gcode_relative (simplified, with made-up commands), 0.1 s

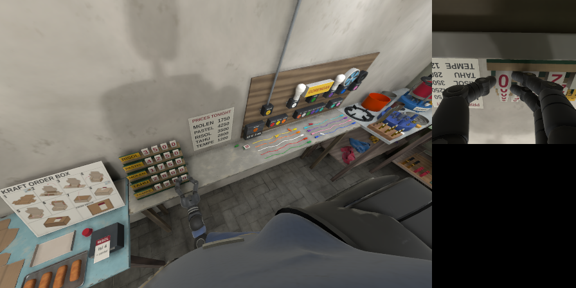R 594 2 59, 100 2 5, -2 100 5, 28, tips 0 -27 176, 15 24 177, -15 24 178. Base. Head -21 49. Camera 126 -32 884, 62 -23 -75, -36 -93 0

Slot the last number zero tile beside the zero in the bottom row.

G91 G1 X0.0 Y0.0 Z0.0 A0.0 B0.0 C0.0 S29.8
M100 (thumb) 0.0 -3.2 0.5
M100 (index) 0.0 2.2 0.5
M100 (middle) 0.0 2.6 0.5
